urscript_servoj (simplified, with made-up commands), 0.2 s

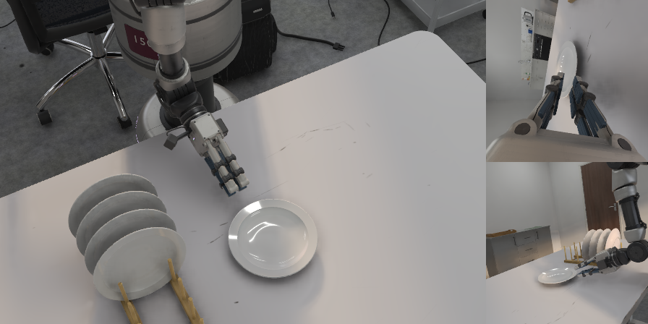R joints -24 71 121 -25 -81 84, 470 314 58, 60 73 -35, -22 -27 -94, 20. Torso joints 59. Camera 1203 591 1227, -55 -19 -81, -31 95 -2
servoj([-0.4175, 1.2348, 2.1175, -0.4417, -1.4076, 1.4714])
rq_move(213)
set_torso([0.059])

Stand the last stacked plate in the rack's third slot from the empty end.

servoj([-0.4177, 1.2736, 2.1009, -0.4547, -1.4614, 1.4685])
